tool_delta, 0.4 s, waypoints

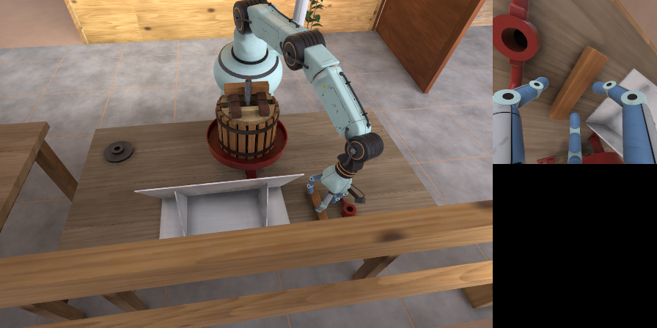R 258 761 493, -25 97 -3, -96 -26 -14, 72, tips 0 -53 148, 34 20 146, -34 20 146. Base. Camera 809, 1 76 65, 100 -2 0

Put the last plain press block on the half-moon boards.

R500499456499500500490t500514499i500500500m500500500 B500500500
